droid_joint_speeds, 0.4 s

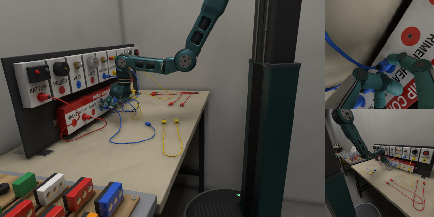R joints 6 21 77 -1 -93 10, 605 -76 62, 68 -19 -71, 68 -20 71, 33, tips 0 27 114, 20 12 153, -20 12 153. Torso joints 744. Base. Camera 312 963 372, 3 -95 -30, -100 -1 -5

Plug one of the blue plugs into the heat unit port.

[-0.08, -0.37, 0.68, -0.01, -0.31, 0.12, 0.78, 0.000, 0.000, 0.000, 0.000, 0.000, 0.000, 0.000, 0.000, 0.000, 0.000, 0.000, 0.000, 0.000]
